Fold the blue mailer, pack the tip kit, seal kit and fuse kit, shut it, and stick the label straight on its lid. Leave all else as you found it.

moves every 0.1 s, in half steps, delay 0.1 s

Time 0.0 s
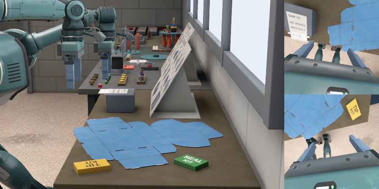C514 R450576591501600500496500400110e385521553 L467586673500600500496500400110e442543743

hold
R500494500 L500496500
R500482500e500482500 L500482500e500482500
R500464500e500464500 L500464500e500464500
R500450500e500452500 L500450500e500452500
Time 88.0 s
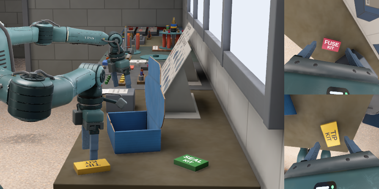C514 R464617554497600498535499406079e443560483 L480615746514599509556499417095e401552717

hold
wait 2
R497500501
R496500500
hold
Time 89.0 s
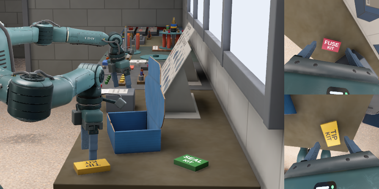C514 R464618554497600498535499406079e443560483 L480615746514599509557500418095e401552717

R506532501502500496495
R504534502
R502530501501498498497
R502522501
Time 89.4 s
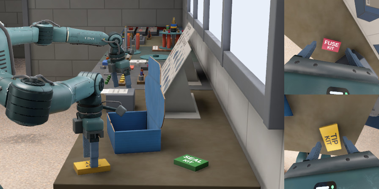C514 R465625554500600499535499406067e442563483 L480615746514599509557500418095e401552717

R500514500
R500508500
hold
R500500500
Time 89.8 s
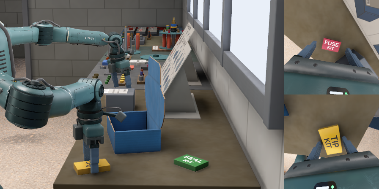C514 R465627555500600499536499407067e442564483 L480615746514599509557500418095e401552717

hold
R500500500500500500497
R500500500500500500496
hold
R500500500500500500497
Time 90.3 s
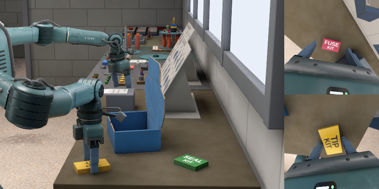C514 R465627554500600499536499407063e442564483 L480615746514599509557500418095e401552717

hold
R500500500500500500497
hold
R500500500500500500497
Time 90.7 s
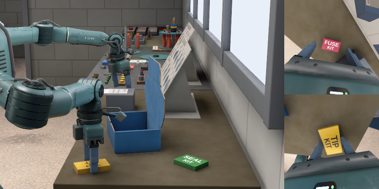C514 R465627555500600499536499407057e442564483 L480615746514599509557500418095e401552717

hold
R500500500502500501497
hold
R500500500
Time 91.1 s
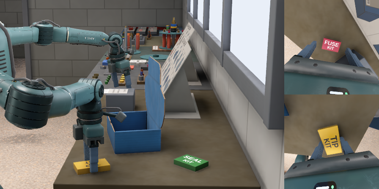C514 R465627555500600500536500407053e442564483 L480615746514599509557500418095e401552717

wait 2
R501484503
R502464505
R505434512500502500500
R508416520
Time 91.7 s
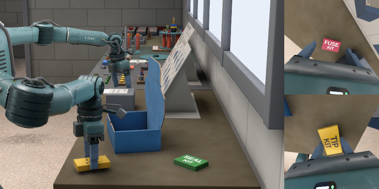C514 R465622555500600500535500406053e443561484 L480615746514599509557500418095e401552717

R516416535500502500500e533466532
R524432554500504500500
R536450576500508500500
R543468593500508500500
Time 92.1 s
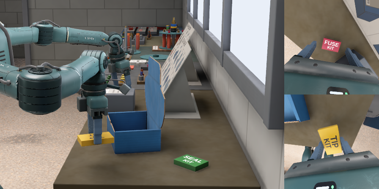C514 R468607562500600500534500406053e449557489 L480615746514599509557500418095e401552717

R546478601500508500500
R549482604500510500500
R549490604500510500500
R549496604500510500500
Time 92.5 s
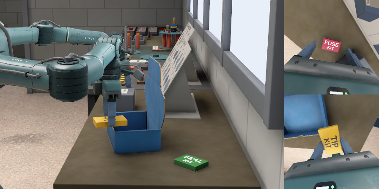C514 R479601585500600500526500404053e462555515 L480615746514599509557500418095e401552717

R549500604500510500500
R548506602501508498500
R540524587501506498500
R532546570501506498500
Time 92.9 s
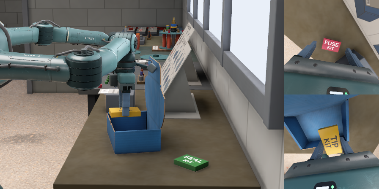C514 R488602606499600499520499402053e465554538 L480615746514599509557500418095e401552717

R523574545
R514590527
R507588512
R504570506
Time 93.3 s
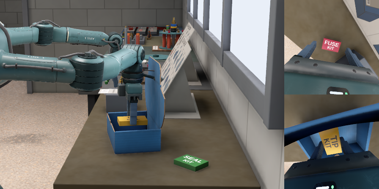C514 R492614615499600499518499402053e464560545 L480615746514599509557500418095e401552717

R502548501
R501532498
R501516498
R500508500
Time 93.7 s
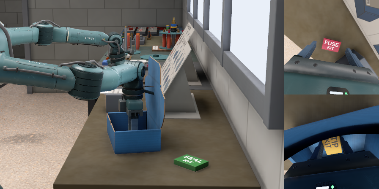C514 R493626616500600500518500402053e463565547 L480615746514599509557500418095e401552717

R500504500500502500496
R500502500500500500510
R500490500
R500472500
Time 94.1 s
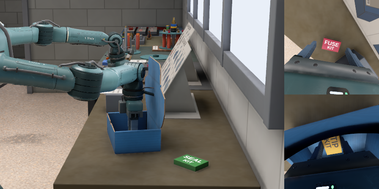C514 R493626616500600499518499402057e463565547 L480615746514599509557500418095e401552717

R496446498
R489430495
R480418490500504500500
R473418482500510500500
